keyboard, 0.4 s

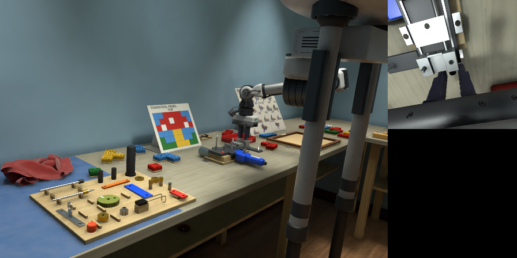R 251 337 1437, 0 100 0, -73 1 68, 21. Base. Camera 397, 1 20 98, 100 -7 0

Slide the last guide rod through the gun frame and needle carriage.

> a4 r50 s3
